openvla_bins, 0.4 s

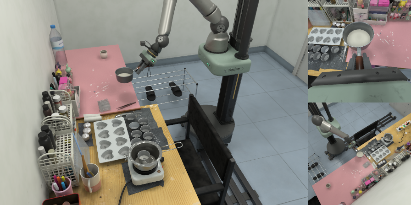R -97 -183 1562, -64 74 20, -42 -56 72, 19. Base. Camera 1011, 0 -79 -62

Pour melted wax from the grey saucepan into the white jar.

128 128 128 128 128 128 0 128 128 128
